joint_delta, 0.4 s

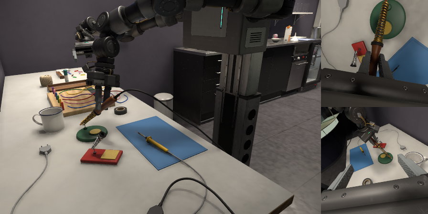R joints 54 56 -43 84 -63 37 -137, 573 -290 259, 18 92 -35, 98 -21 -5, 110. L joints 97 -17 -128 55 -67 11 -87, 630 8 130, 25 20 -95, -91 -28 -30, 20. Torso joints 831. Camera 837 735 417, -49 -79 -37, -85 53 -2

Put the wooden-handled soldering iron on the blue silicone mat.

R499500502504501498503500 L527542527589490471533481
